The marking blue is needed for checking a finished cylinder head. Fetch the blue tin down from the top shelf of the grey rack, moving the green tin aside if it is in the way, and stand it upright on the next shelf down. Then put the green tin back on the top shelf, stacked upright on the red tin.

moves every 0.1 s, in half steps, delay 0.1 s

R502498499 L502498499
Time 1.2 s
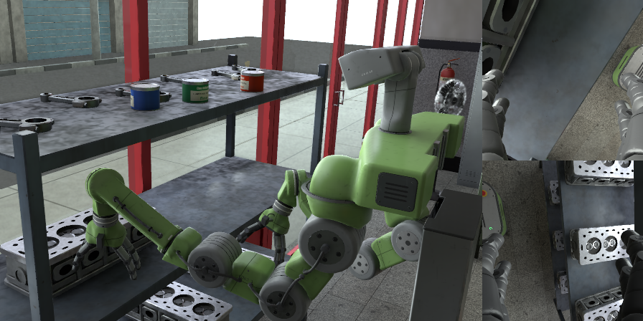C519 R517691603458590490422470555126t518426647i518574647m482574647r482426647e592669560 L418668536491597524599510494126t518574647i518426647m482426647r482574647e490637494

R493486498504498502500t500505500i500495500m500495500r500505500
R482468497510494505500
R466442495517488507500t500504500i500496500m500496500r500504500
R454420490523482512500t500503500i500496500m500496500r500504500
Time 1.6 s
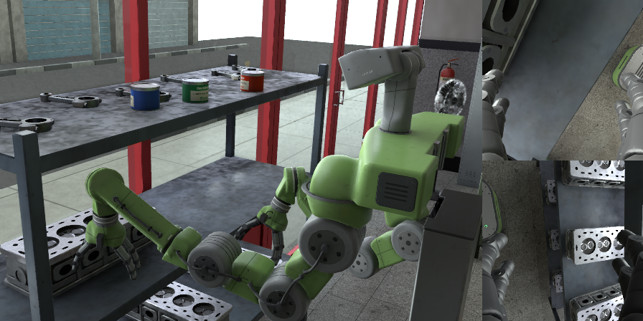C519 R514686603457590493421466551122t518431647i518569647m482569647r482431647e591669561 L418668536491597524599510494126t518574647i518426647m482426647r482574647e489637494

R447408485527480513500t500503500i500496500m500496500r500504500
R450402482529480515500t500503500
R456400477529480515500t500501500i500501500m500501500r500499500
R459402474530480516500t500506502i500490502m500490502r500510502e458484513 L504498499e498498501
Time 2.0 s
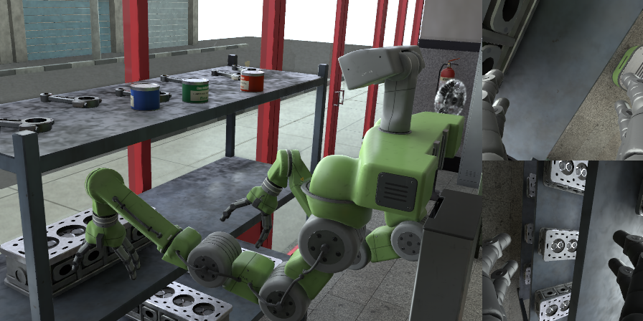C519 R503667600449586504419450531114t518435647i518565647m482565647r482435647e584664564 L418668536491597524599510494126t518574647i518426647m482426647r482574647e489637494

R462402472530480516500t500501500i500499500m500499500r500501500e455482510
R467402471532480515500t500504501i500493501m500493501r500507501e456478507
R470400468530480513500t500511501i500484501m500484501r500516501e454474502
R471402467530480513500t500499499i500503499m500503499r500497499e450474501
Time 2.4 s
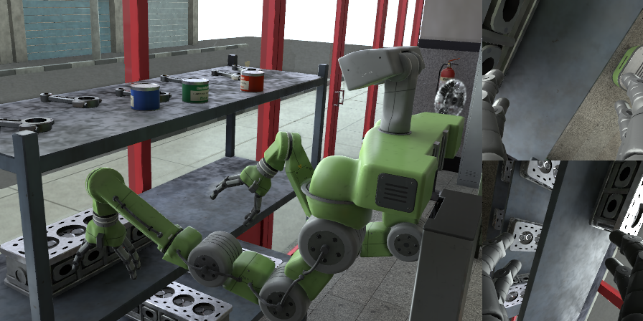C519 R495646595439578514422438507105t518438648i518559648m482559648r482441648e576659566 L418668536491597524599510494126t518574647i518426647m482426647r482574647e490637494

R473402465530480513500t500495498i500508498m500508498r500492498e449472499
R474400464532480515500e445470495
R477398464530480513500e441464493
R478398466532480512500e444456490
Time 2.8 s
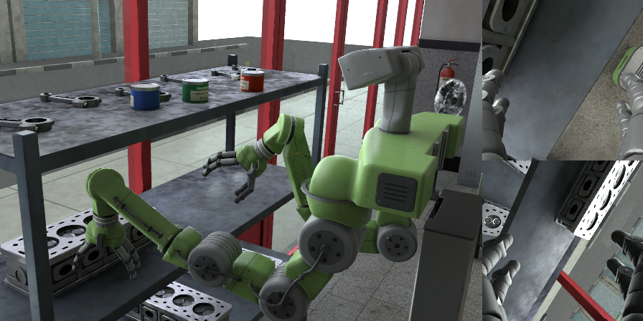C519 R488625588429568521429432481111t518436647i518563647m482563647r482437647e566653566 L418668536491597524599510494126t518574647i518426647m482426647r482574647e490637494

R478396466532480509500e446450486
R478396466532480509500e446444483
R477394470532480507500e444436485
R476394476532480504500e446428486
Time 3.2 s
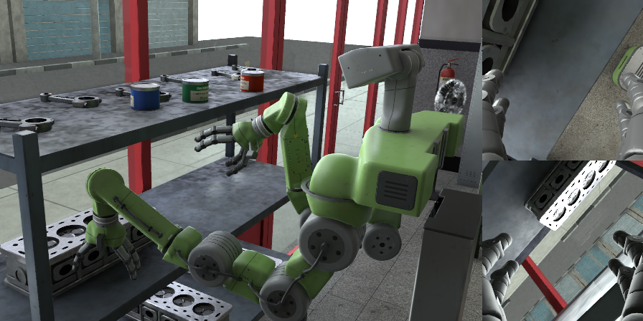C519 R482603581422558525438435456112t518436646i518564647m482564647r482436647e555642563 L418668536491597524599510494126t518574647i518426647m482426647r482574647e490636494

R473392484531480499500e448418489
R471392491531480497500
R467394499530480492500
R467398508531480489500
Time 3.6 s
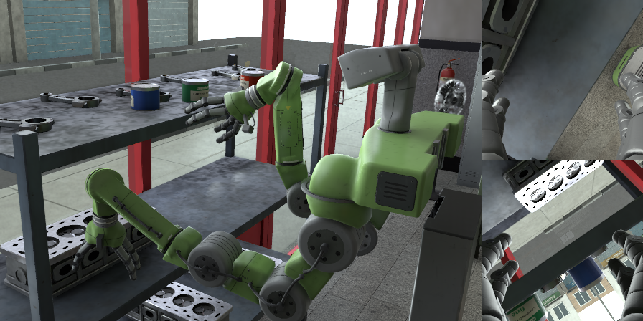C519 R475581578420554526444450434112t518436646i518564647m482564647r482436647e545624560 L418668535491597524599510494126t518574647i518426647m482426647r482574647e490637494

R462408520529480485500
R454424529527482482500
R446440539524482479500e478402524
R438454548523482478500e478408527
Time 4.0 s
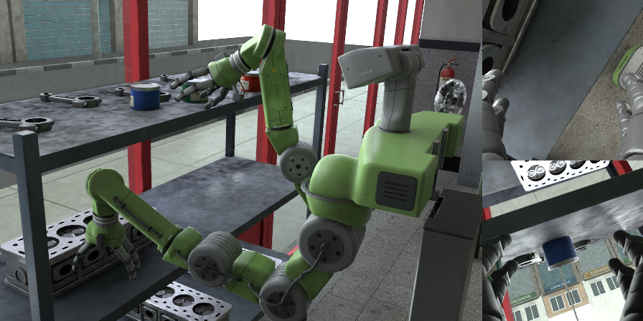C519 R466563582424560527449472419112t518436646i518564647m482564647r482436647e539601562 L418668535491597524599511494126t518574647i518426647m482426647r482574647e490637494

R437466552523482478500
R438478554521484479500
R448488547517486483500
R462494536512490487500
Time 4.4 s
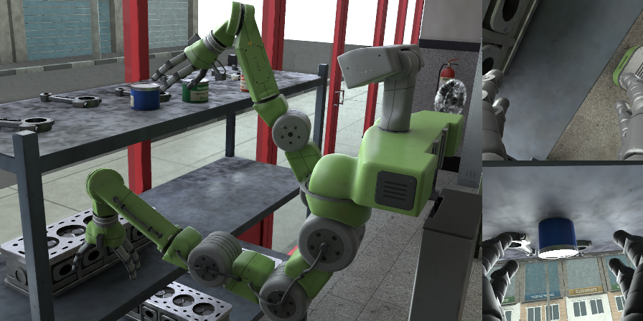C519 R453557592433569528457494410112t518436646i518564647m482564647r482436647e534582567 L418668536491597524599510494126t518574647i518426647m482426647r482574647e490637494

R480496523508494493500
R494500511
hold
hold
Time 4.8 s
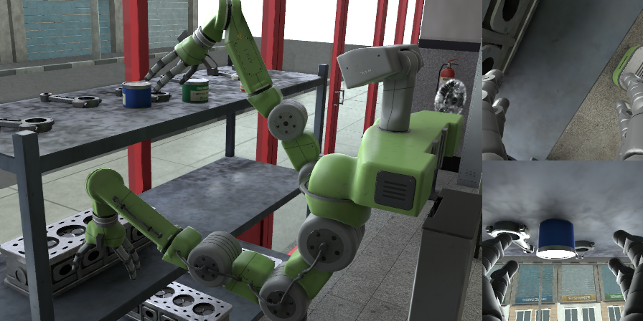C519 R448557596435571528460500408112t518436646i518564647m482564647r482436647e532576570 L418668535491597524599510494126t518574647i518426647m482426647r482574647e490637494

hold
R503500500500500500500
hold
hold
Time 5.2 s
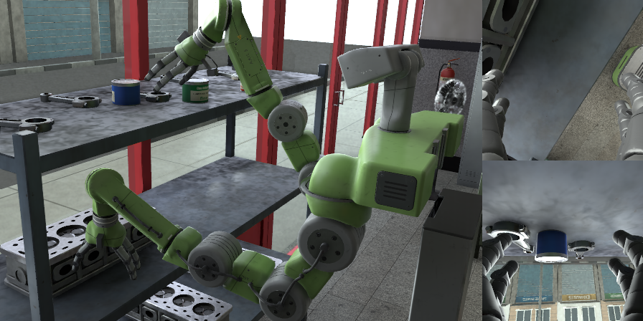C519 R448557596435571528460500408112t518436646i518564647m482564647r482436647e532576570 L418668535491597524599510494126t518574647i518426647m482426647r482574647e490637494

R495500510501500502500
R480500523501500504500t500503500i500499500m500499500r500501500
R463498543504498510500t500504501i500496501m500496501r500504501
R450496562507496518500t500501500i500499500m500499500r500501500
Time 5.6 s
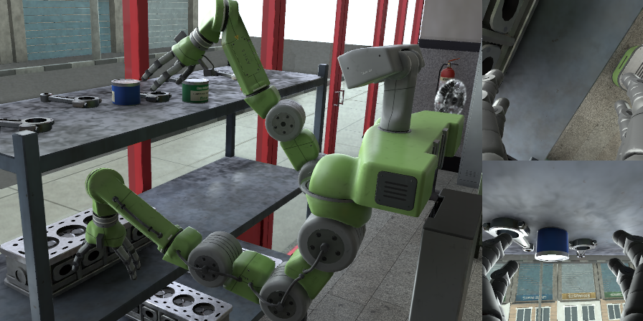C519 R445557599434569528460500408110t518437646i518564647m482564647r482436647e530576571 L418668535491597524599510494126t518574647i518426647m482426647r482574647e490637494

R442518558507496520500t500502500i500499500m500499500r500501500
R440548544507496518500t500503501i500495501m500495501r500505501
R437562531506498513500t500502500i500497500m500497500r500503500
R439556524t500503500i500496500m500496500r500504500
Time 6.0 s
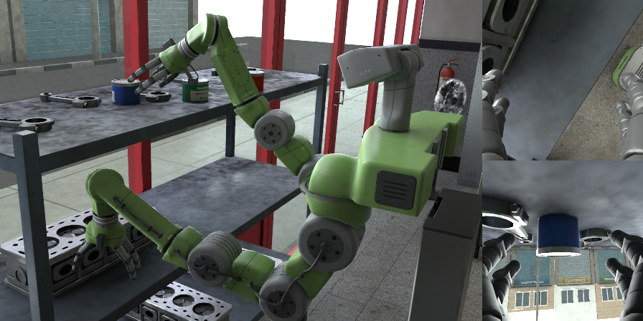C519 R432563610426560530463500407103t518440647i518560647m482560647r482440647e524585577 L418668536491597524599510494126t518574647i518426647m482426647r482574647e490637494

R448538519i500497499m500497499r500503499
R461522513t500503500i500497500m500497500r500503500
R475520508498498501500t501504500i500496500m500496500r500504500
Rt501506500i500495500m500495500r500505500
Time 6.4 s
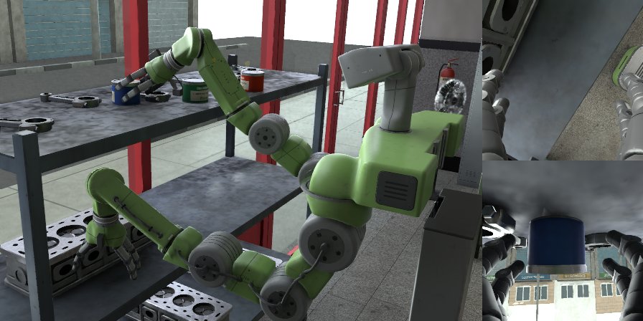C519 R422568613424557532462502407100t517440646i518556647m482556647r482444647e520588579 L418668535491597524599511494126t518574647i518426647m482426647r482574647e490637494

hold
Rt501507501i500496500m500496500r500499500
Rt501506501i500495500m500495500
Rt501506501
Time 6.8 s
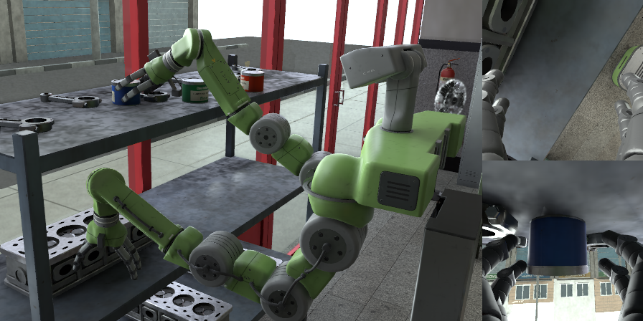C519 R421568614424557532463502407092t517443646i518551647m482551647r482446647e520588579 L418668535491597524599510494126t518574647i518426647m482426647r482574647e490637494

Rt502507501i500495500m500495500
Rt502508501i500495500m500495500
Rt502509501i500495500m500495500
Ri500495500m500495500
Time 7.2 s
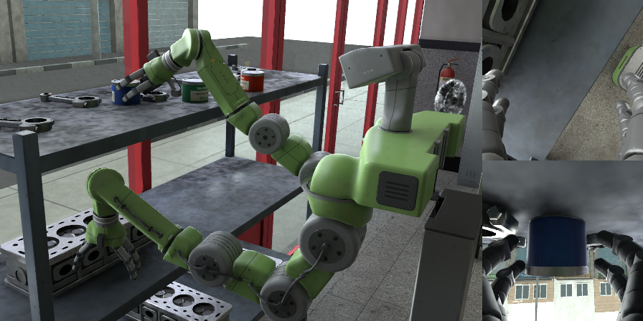C519 R421568614424557532463502407085t517444646i518545647m482545647r482445647e520588579 L418668535491597524599510494126t518574647i518426647m482426647r482574647e490637494

Rt502508501i500495500m500495500
Rt502508501i500495500m500495500
Rt502508501i500495500m500495500
Rt502509501i500495500m500495500
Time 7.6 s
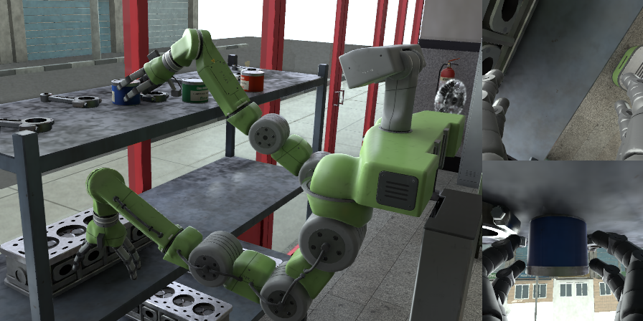C519 R421568614424556532463503407077t517446646i518540647m482540647r482445647e520588579 L418668535491597524599511494126t518574647i518426647m482426647r482574647e490637494

Rt502509500i500495500m500495500
Rt502509500i500495500m500500499
Rt502509500i500495500m500501500
R497516497i500495500m500501500
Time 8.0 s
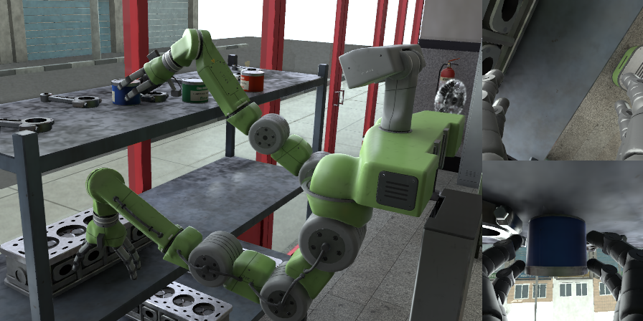C519 R421568614424556532463503407069t517449646i518534647m482538646r482445647e520588579 L418668535491597524599510494126t518574647i518426647m482426647r482574647e490637494

Rt502508501i500495500
Ri500495500
Ri500495500
Rt502502500i500495500
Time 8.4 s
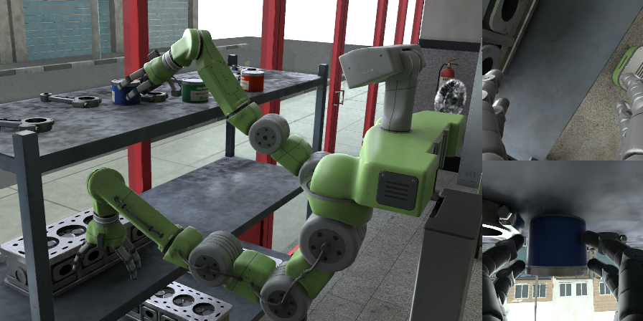C519 R421568614424556532463503407062t517450647i518528647m482538647r482445647e520588579 L418668535491597524599511494126t518574647i518426647m482426647r482574647e490637494

Ri500495500
Ri500494500
Ri500494500
Rt502506500i500495498m500495499r500505500
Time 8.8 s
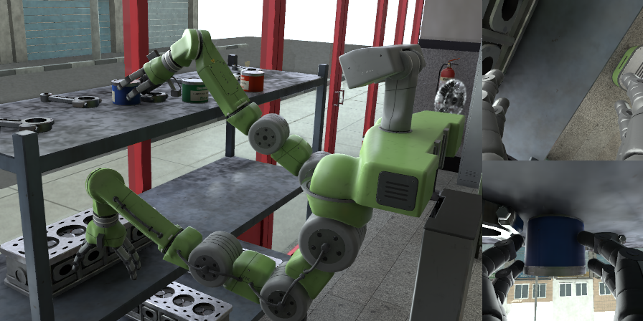C519 R421568614424556532463503407058t517449646i518523647m482538647r482443647e520588579 L418668535491597524599510494126t518574647i518426647m482426647r482574647e490637494

Rt502510501i500491497m500489499r500512501
Rt502514500i500486495m500484498r500519501
Rt502514500i500486495m500487498r500519501
Ri500486495
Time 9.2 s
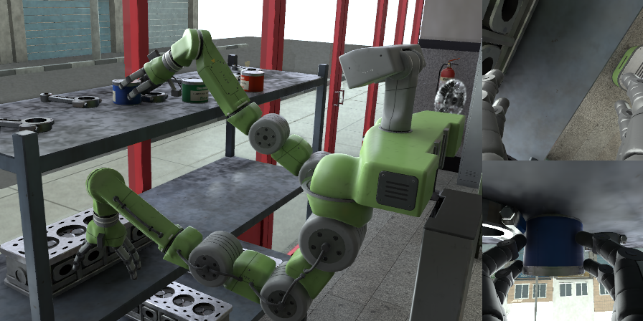C519 R421568615424556532463502407052t517453646i518521646m482531646r482444647e520588579 L418668536491597524599511494126t518574647i518426647m482426647r482574647e490637494

hold
hold
hold
R496514493
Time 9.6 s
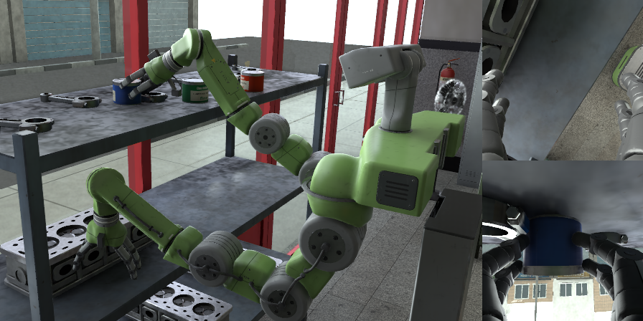C519 R421568615424556532463502407045t517456646i518518645m482530646r482444647e520588579 L418668536491597524599511494126t518574647i518426647m482426647r482574647e490637494

R496506495i500491497
R496494495
R498482494
R502474493t501505500m500489497r500519500
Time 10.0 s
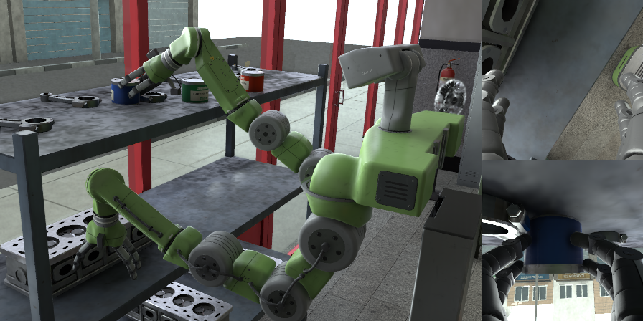C519 R420567615424558530463501407040t518460646i518516644m482531646r482445647e520586579 L418668536491597524599510494126t518574647i518426647m482426647r482574647e490637494

R507476496m500487497r500519500
R511484498
hold
hold
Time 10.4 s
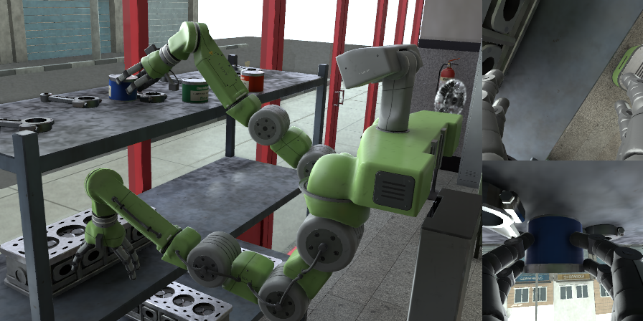C519 R419564614424558530464500407039t518461646i518516644m482531646r482445647e521582579 L418668535491597524599510494126t518574647i518426647m482426647r482574647e490637493

hold
Ri501493498r501518500
R507498499i501493498m501487497r501518500
Ri501493498m501487497r501518500
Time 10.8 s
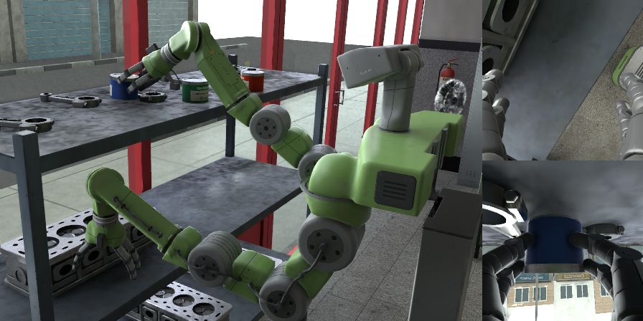C519 R420564614424558530464500407039t518461646i518516644m482531646r482445647e521582579 L418668536491597524599510494126t518574647i518426647m482426647r482574647e490637494

Ri501493498m501487497r501518500
Ri501493498m501487497r501518500
Rt499502500i501493498m501487496r501518500
R507498499i501493498m501487496r501518500
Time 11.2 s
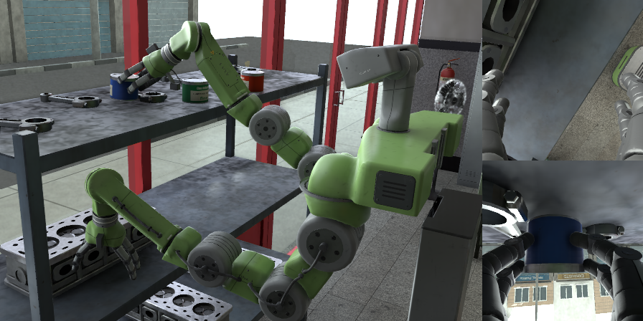C519 R420564614424558530464500407038t518461646i518516645m482531646r482445647e521582579 L418668536491597524599510494126t518574647i518426647m482426647r482574647e490637493

R516490491i501494498m501487497r501518500
R530480477i501494498m501487497r502518500
R547476459i501494498m502487497r502518500
R561484445i502494498m502487497r502518500
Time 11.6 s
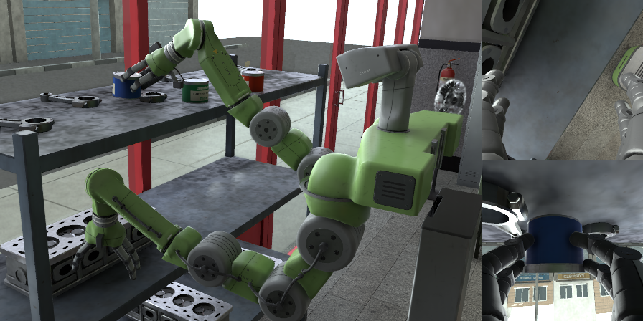C519 R424562611424558530464500407038t518461647i518516645m482531646r482445647e522583578 L418668536491597524599510494126t518574647i518426647m482426647r482574647e490637493

R562498443i502494498m502487497r502518500
R557510450i502494498m502487497r502518500
R544522465i502494498m502487496r502518500
R528530478i502494498m502487496r502518500
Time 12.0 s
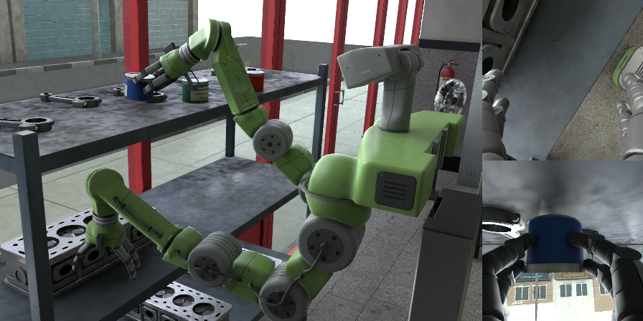C519 R435562600423557530464500407038t518461647i518516645m482531646r482445647e523591573 L418668535491597524599510494126t518574647i518426647m482426647r482574647e490637493

R516530488i502494498m502487496r502518500
R509522495i502494498m502487497r502518500
R506512498i502494498m502487497r502518500
Ri502495498m502487497r502517500
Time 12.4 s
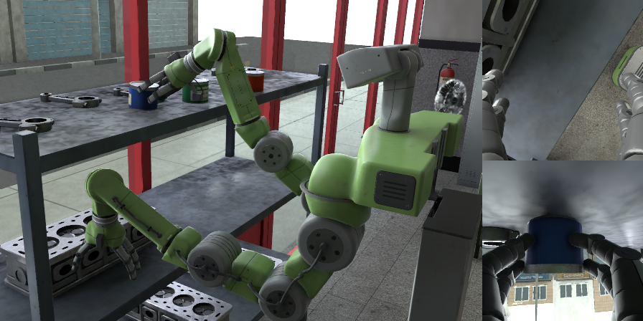C519 R437568598424557530464500407038t518461647i518515644m482531646r482445647e524598571 L418668536491597524599510494126t518574647i518426647m482426647r482574647e490637494

R504506499t500501500i501498500m501494499r501508501
Rt500499500i500501500m500501500r500499500
hold
Rt500498500i500502500m500502500r500498500
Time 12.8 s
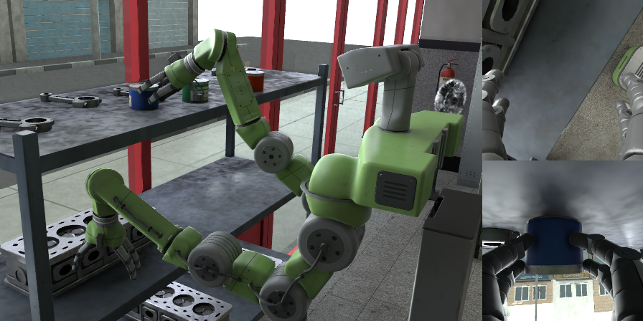C519 R438568598424557530464500407039t518461647i518515645m482532646r482445647e524598571 L418668535491597524599510494126t518574647i518426647m482426647r482574647e490637494

Rt500497500i500503500m500502500r500498500
Rt500496500i500504500m500504500r500496500
Rt500491500i500516501m500514500r500491500
Rt501487500i500527502m500519500r500486500
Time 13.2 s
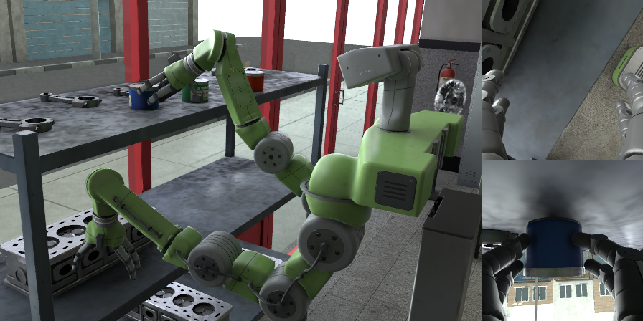C519 R437569598424558530464500407046t518457647i518519645m482535646r482441647e524599571 L418668535491597524599510494126t518574647i518426647m482426647r482574647e490637494

Rt501485500i500535502m500521500r500486500
Rt501491500i500528501m500514500
Rr500497500
Rt500499500r500502500
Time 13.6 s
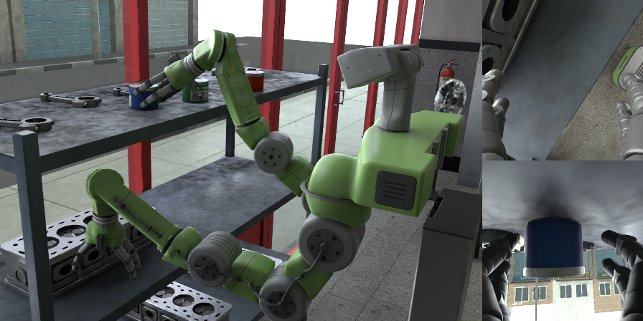C519 R437569598424557530464500407096t519442647i518554647m482557647r482426647e524599571 L418668535491597524599510494126t518574647i518426647m482426647r482574647e490637494

Rr500504500
Rr500504500
Rr500504500
Rr500504500
Rr500504500
Rr500504500
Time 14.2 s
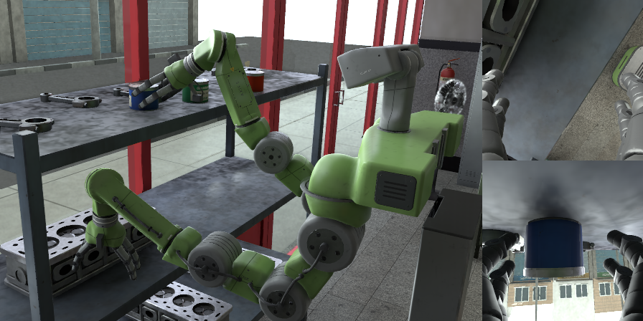C519 R437569598424558530464500407101t518441647i518558647m482558647r482433647e524599571 L418668535491597524599510494126t518574647i518426647m482426647r482574647e490637494

Rt500498500i500503500m500503500r500501500
R500500503499500498500t500497500r500501499
R495500507498500494500t500499500i500501500m500499500r500499499
R494500511496498490500t500502500i500499500m500499500r500504500
R493500514495498485500i500498500m500498500r500505500
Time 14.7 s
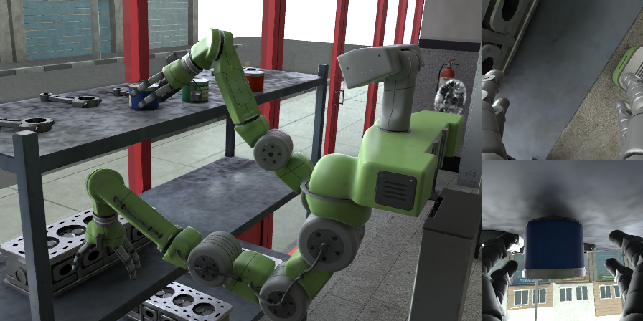C519 R436569599426560529464500407104t519439647i518560647m482559647r482436647e524597572 L418668535491597524599510494126t518574647i518426647m482426647r482574647e490637494

R493502517494498484500t500504500i500496500m500497500
R493500517494498484500m500496500r500504500
R491502514496498490500i500496500m500495500r500505500
R488502510497498497500t500502500i500496500r500505500
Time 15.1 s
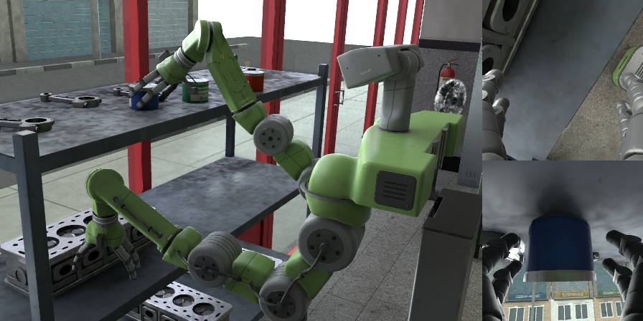C519 R434570602433569525465500406097t518444647i518557647m482556646r482441647e523587574 L418668536491597524599510494126t518574647i518426647m482426647r482574647e490637494

R491502508t500502500r500505500
Rt500503500
Rt500501500i500496500m500495500r500504500
Rt500505500i500490500m500488500r500510500
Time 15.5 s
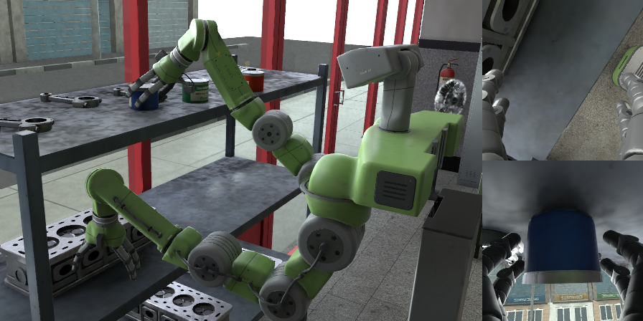C519 R431570603433570524466500406091t518446647i518553647m482553646r482447647e523585575 L418668535491597524599510494126t518574647i518426647m482426647r482574647e490637494

Rt500503500i500496500m500495500r500505500
R504500499t500504500i500496500m500495500r500505500
Ri500496500m500495500r500505500
Rt500503500
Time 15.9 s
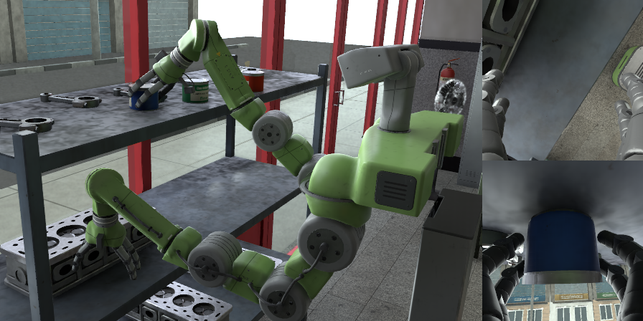C519 R431570603433570524466500406081t518450647i518547647m482545647r482453647e523585575 L418668535491597524599510494126t518574647i518426647m482426647r482574647e490637494

Rt500504500i500496500m500495500r500501500
Rt500505500i500495500m500500501
Rt500504500m500501500
Rt500500499i500499500m500499500
Rt500504500i500493499m500492499r500508500
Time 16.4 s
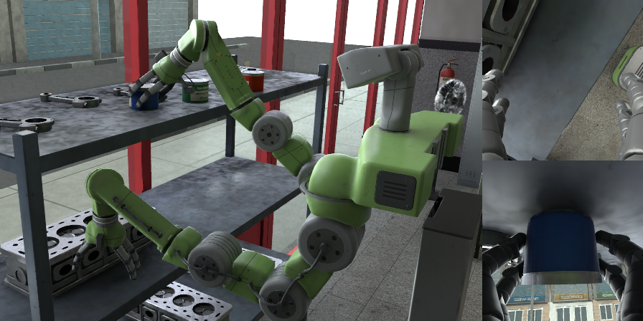C519 R431570603433570524466500406073t518454646i518543647m482543647r482454647e523585575 L418668535491597524599510494126t518574647i518426647m482426647r482574647e490637494

Rt500508500i500487499m500486499r500514499
Rt500511500i500483498m500483498r500518499
Rr500517498
R506492500
R506482500t500510499
R507472499
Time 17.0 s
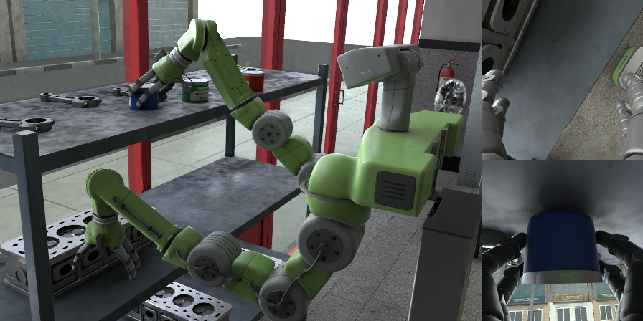C519 R431570603433570524466500406070t519455647i518542647m482541647r482456647e523584575 L418668536491597524599510494126t518574647i518426647m482426647r482574647e490637494

R507466499
R509470498
R509482498
hold
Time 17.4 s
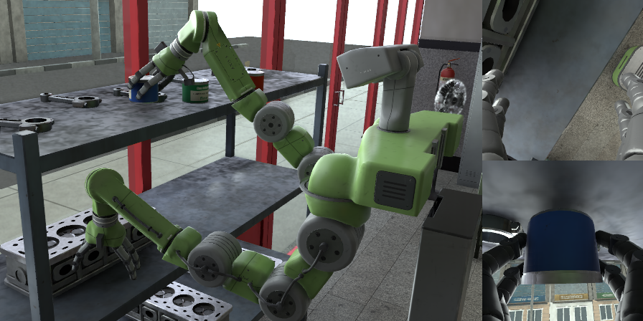C519 R431564603433570524466500406070t519456647i518542647m482541647r482456647e524578575 L418668535491597524599510494126t518574647i518426647m482426647r482574647e490637494

hold
R506498498
R517492480
R533484458
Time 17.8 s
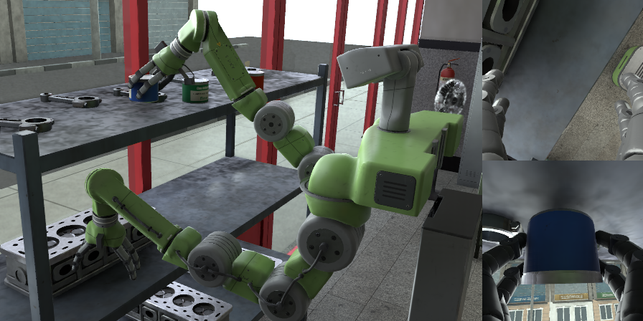C519 R432564603433570524466500406070t519456647i518542647m482541647r482456647e524578575 L418668536491597524599510494126t518574647i518426647m482426647r482574647e490637494

R550478433500502500500
R563476414
R569478406
R571484404500502500500
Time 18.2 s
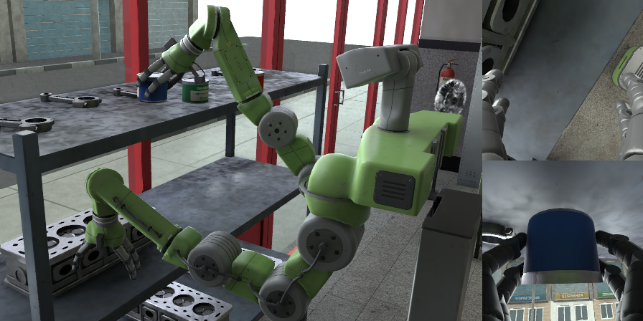C519 R441560589433569525465500406070t519456647i518542647m482541647r482456647e526580568 L418668536491597524599510494126t518574647i518426647m482426647r482574647e490637493

R570492407500502500500
R570500410500502500500
R570512413500502500500
R570530416498502501500
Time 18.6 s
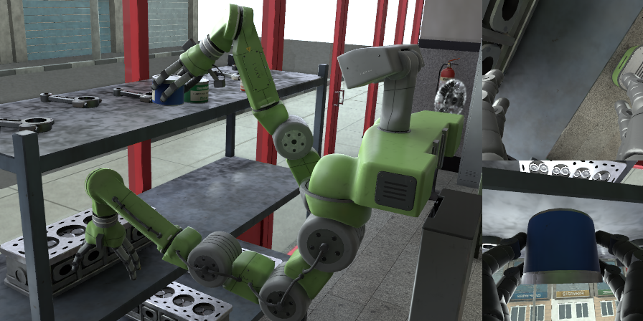C519 R455559569432568526464500407070t519456647i518542647m482541647r482456647e534584556 L418668535492597524599510494126t518574647i518426647m482426647r482574647e490637494

R562554425
R550576441499504498500
R532596467500506497500
R515608490499506496500
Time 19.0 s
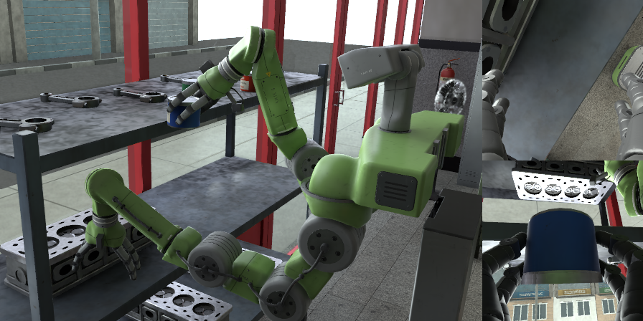C519 R466572555431568527462499408070t519456647i518542647m482541647r482456647e543596546 L418668535491597524599510494126t518574647i518426647m482426647r482574647e490636494

R503610513499506496500
R499608533499508496500
R497602548499508496500
R495594558499506496500
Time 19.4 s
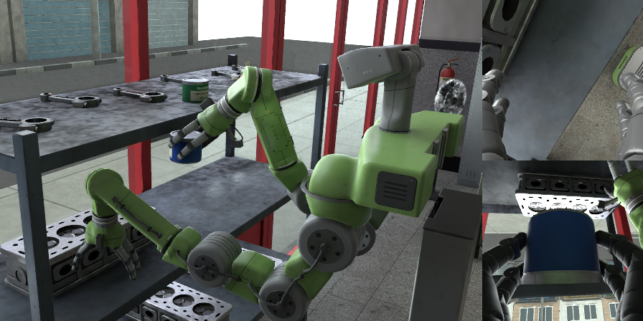C519 R466595559434569530458499409070t519456647i518542647m482541647r482456647e546616546 L418668535492597524599510494126t518574647i518426647m482426647r482574647e490636494

R494584569500506497500
R490578577500506497500
R487572583
R487568588499504498500
